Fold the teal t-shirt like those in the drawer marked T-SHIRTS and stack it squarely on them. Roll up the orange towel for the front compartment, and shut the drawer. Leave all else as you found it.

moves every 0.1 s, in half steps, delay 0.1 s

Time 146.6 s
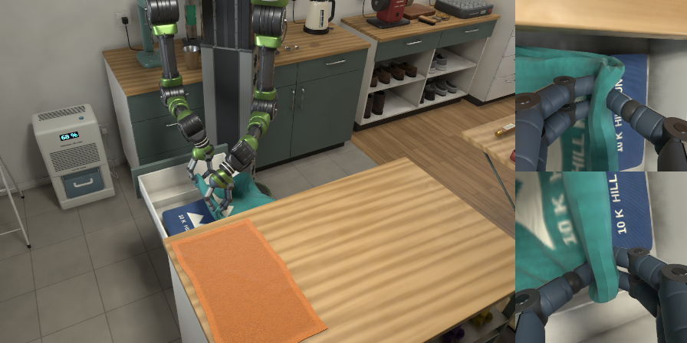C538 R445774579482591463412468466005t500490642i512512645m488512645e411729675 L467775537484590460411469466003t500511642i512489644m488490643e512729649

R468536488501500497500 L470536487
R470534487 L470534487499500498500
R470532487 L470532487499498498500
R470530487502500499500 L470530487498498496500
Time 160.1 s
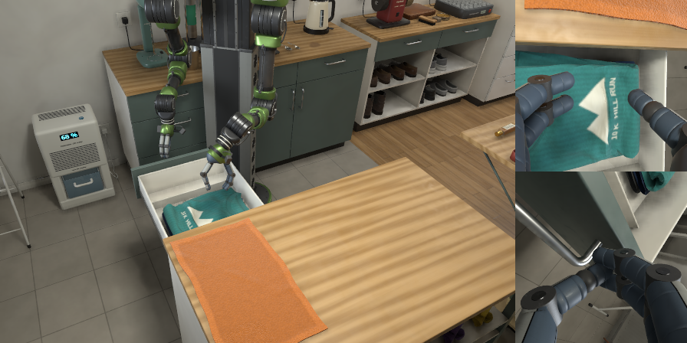C538 R403782631494574433493433426000t500501642i512502645m488502645e411712740 L469749541494589456409476465048t500533646i512468647m488468647e512730651

hold
Rt500496502i500503501m500503501
R502500499t500496501
R502500495
R504500491t500496501i500503501m500502501
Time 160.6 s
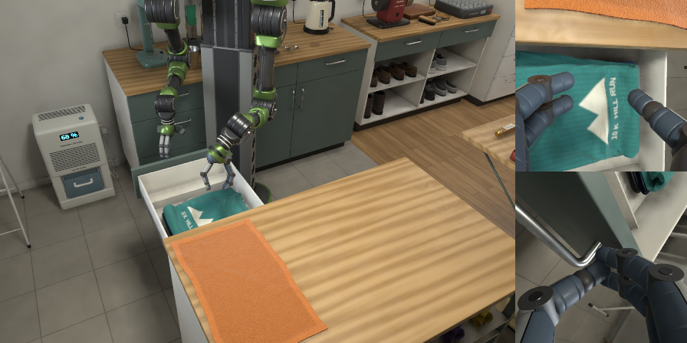C538 R403782631494574433493433426000t500499642i512504645m488504645e411712740 L469749541494589456409476465048t500533646i512468647m488468647e512730651

R504500486
R507502483t500496501m500503501
R509502479
R511500474500498500500
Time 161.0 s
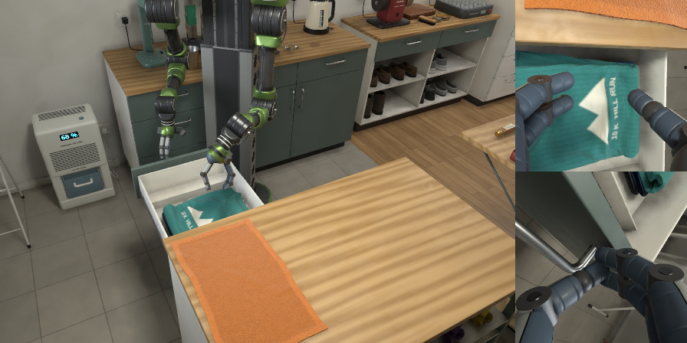C538 R403782629493574433493433426000t500498642i512502645m488504645e410713738 L469749541494589456409476465048t500533646i512468647m488468647e512730651

R513500466500496500500t500496501
R520502453497492499500t500497501i500508503
R526502443497490499500i500509504
R529504432497490499500t500498501i500510504
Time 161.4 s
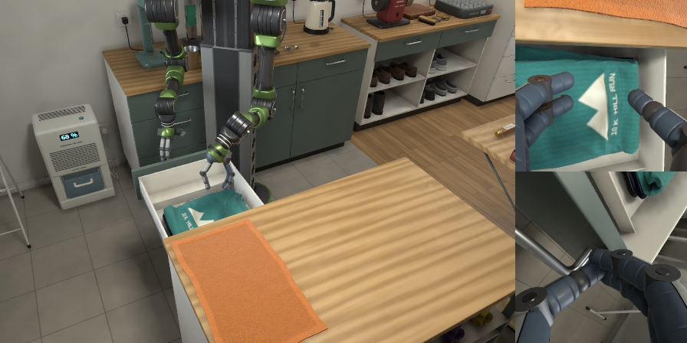C538 R405782625495574433495433426000t500495642i512498642m488506646e408716734 L468749542494589455409476465048t500533646i512468647m488468647e512730651

R532502425498490501500m500499500
R535504417498490501500t500497501i500511505
R538504411498490501500m500498500
R540504405497490499500i500512505
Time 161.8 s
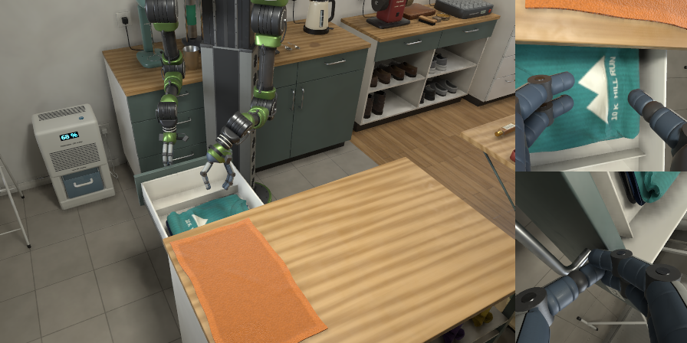C538 R410782614499573432499432427000t500494642i512498642m488506646e405720726 L469749542494589456409476465048t500533646i512468647m488468647e512730651

R541504400497490499500t500497501
R540504398498490501500m500499499
R542504397498490501500
R542502397498490501500
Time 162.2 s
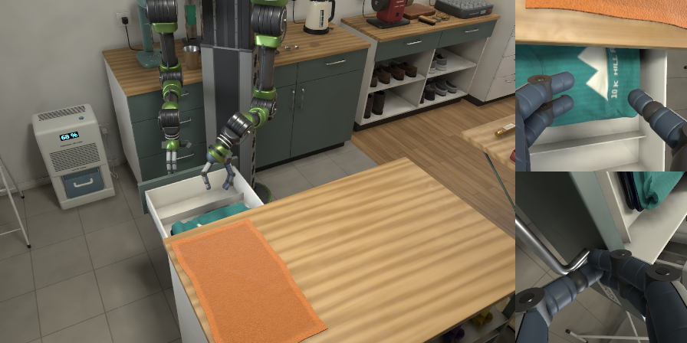C538 R416782600504573431504431427000t500493642i512497642m488505646e404726712 L469749541494589456409476465048t500533646i512468647m488468647e512730651

R541502400497490499500
R539502401497492499500
R537502405497492499500
R535502410498492501500
